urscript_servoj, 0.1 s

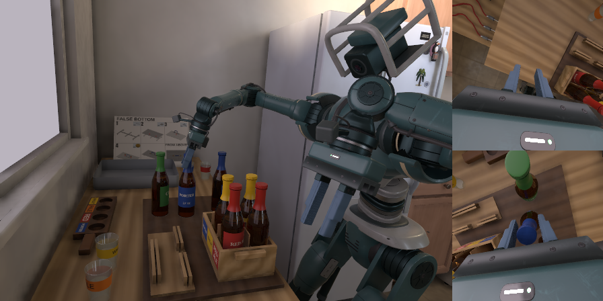R joints 109 55 -112 103 -97 69 56, 528 -279 1006, 34 -2 -94, -11 -99 -2, 42. L joints 99 78 -80 126 -95 93 59, 404 329 1084, 34 5 -94, 20 -98 1, 30. Torso joints 414. Base. Camera 670 688 1291, -28 -93 -23, -96 27 6
servoj([1.8983, 0.9584, -1.9552, 1.7981, -1.6891, 1.2038, 0.9798]) # right
rq_move(157) # right
servoj([1.7195, 1.3612, -1.3970, 2.2060, -1.6507, 1.6213, 1.0332]) # left
rq_move(184) # left
set_torso([0.414])
set_base([0.000, 0.000, 0.0000])

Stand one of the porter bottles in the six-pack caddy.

rq_move(250) # right
set_base([0.000, 0.000, -0.0004])
